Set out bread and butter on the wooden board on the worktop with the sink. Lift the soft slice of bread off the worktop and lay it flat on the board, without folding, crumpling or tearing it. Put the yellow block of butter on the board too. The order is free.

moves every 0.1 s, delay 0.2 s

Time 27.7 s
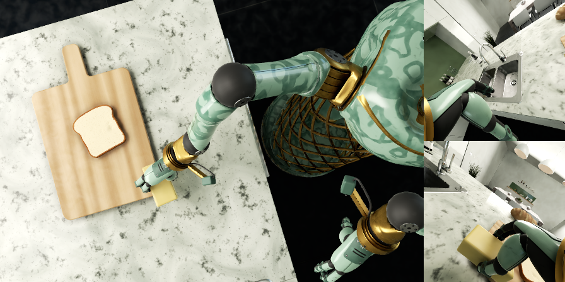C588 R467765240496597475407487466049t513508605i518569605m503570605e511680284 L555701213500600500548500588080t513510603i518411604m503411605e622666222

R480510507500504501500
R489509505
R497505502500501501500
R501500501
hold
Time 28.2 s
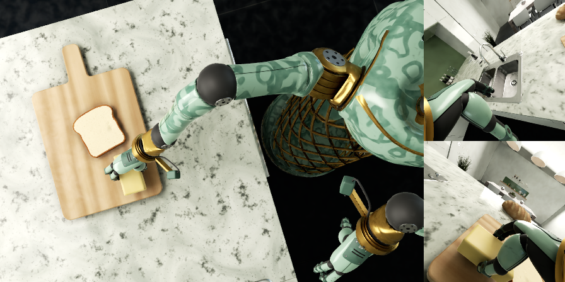C588 R451770246494597476404487474049t513508605i518569605m503570605e505689285 L555701213500600500548500588080t513510603i518411604m503411605e623666221

hold
hold
hold
hold
R503498500
hold
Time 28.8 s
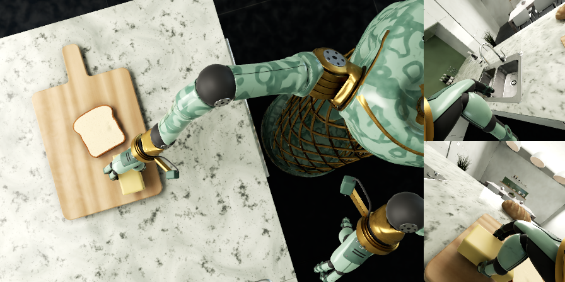C588 R451771246493597476404487474049t513508605i518569605m503570605e505690285 L555701213500600500548500588080t513510603i518411604m503411605e622666222

hold
hold
R502503501
R502507502500500501500
R502509502
R503509501
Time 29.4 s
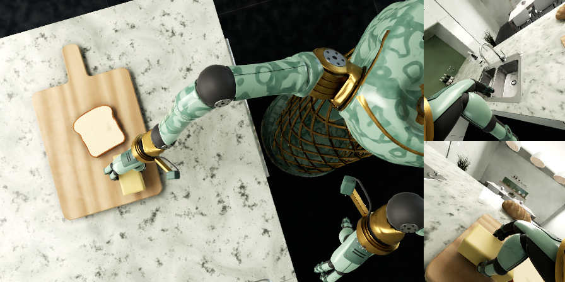C588 R451771245493597476404487474049t513508605i518569605m503570605e505690285 L555701213500600500548500588080t513510603i518411604m503411605e622666222

R503506501
R503503501
R502500501
hold
hold
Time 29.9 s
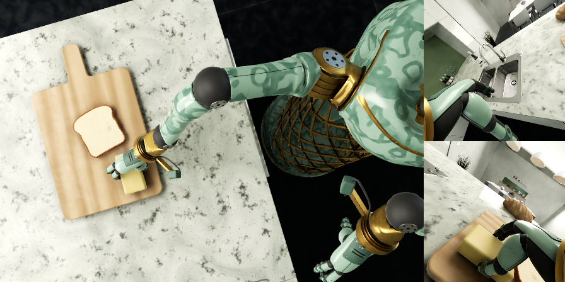C588 R451776246492597476404486474049t513508605i518569605m503570605e504694285 L555701213500600500548500588080t513510603i518411604m503411605e622666222

hold
Rt500505500i500497500m500498500
R502498501t499500500i500499500m500499500
R502496501t500498500i500502500m500502500
R503493500t500498500i500503500m500503500
R503487500t500497500i500504500m500504500
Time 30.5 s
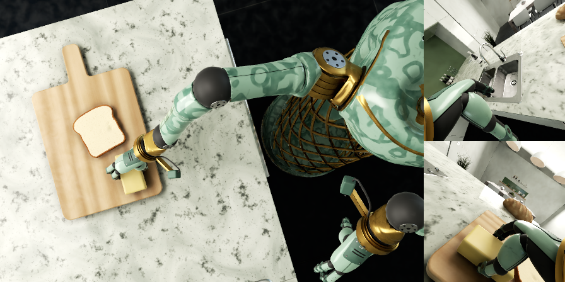C588 R451776246492597476404486474051t513507605i518570605m503570605e504694285 L555701213500600500548500588080t513510603i518411604m503411605e622666222

R503481501t500493500i500508500m500508500
R505473502t500492500i500509500m500509500
R510467504
R519463509
R526463513
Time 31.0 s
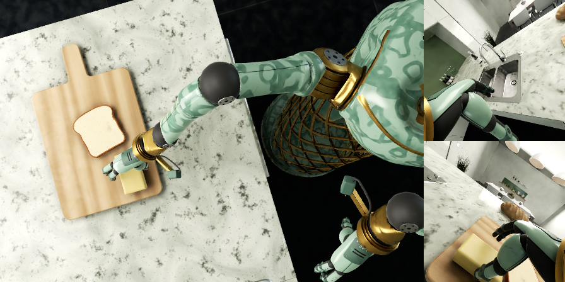C588 R453763246492597476404486474070t512498605i518581605m503581605e508684286 L555701213500600500548500588080t513510603i518411604m503411605e622666222

R528467513
R525472511
R520478509
R514484506
R508492503
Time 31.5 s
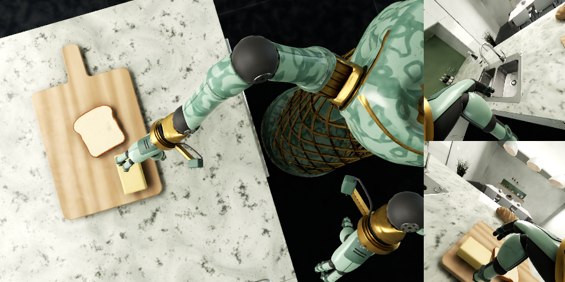C588 R465747252492597476404485475072t512497605i518581605m503582605e521668292 L556701213500600500548500588080t513510603i518411604m503411605e622666222

hold
hold
hold
R502499501
hold
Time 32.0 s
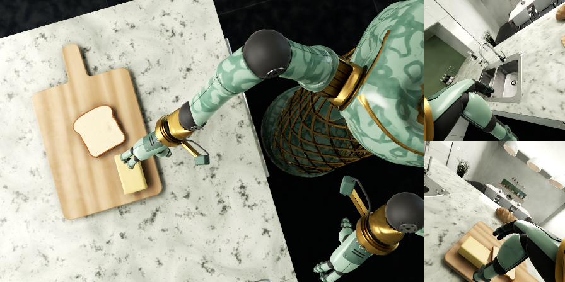C588 R467745253492597476404486474072t512497605i518582605m503582605e523666292 L555701213500600500548500588080t513510603i518411604m503411605e622666222

hold
hold
hold
hold
hold
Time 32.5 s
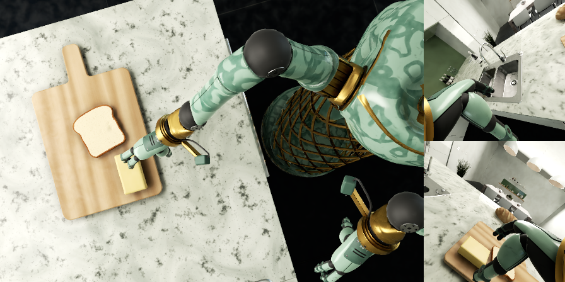C588 R467744253492597476404486474072t512497605i518582605m503582605e524666292 L556701213500600500548500588080t513510603i518411604m503411605e622666222

hold
hold
hold
hold
hold
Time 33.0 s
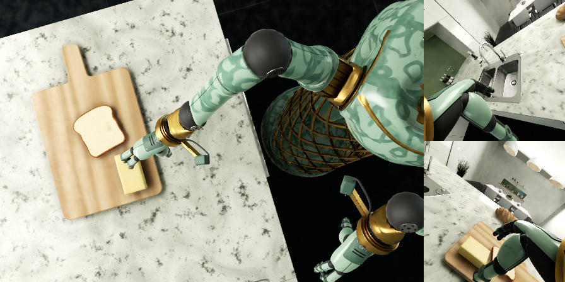C588 R467745253492597476404486474072t512497605i518582605m503582605e524666292 L555701213500600500548500588080t513510603i518411604m503411605e622666222

done
